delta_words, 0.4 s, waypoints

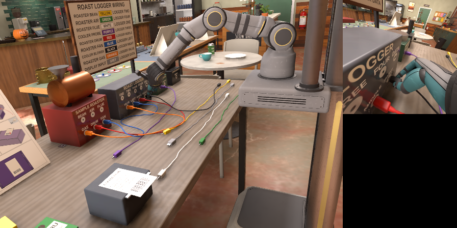R -143 403 1269, -50 83 25, 45 0 89, 1, tips 10 29 103, 13 49 106, 6 37 53. Base. Camera 448, -3 37 93, 100 8 0

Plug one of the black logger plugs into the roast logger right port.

R left 13 away 4 tipaway 0 close 1t507524489i505473486m500499501 B500500500
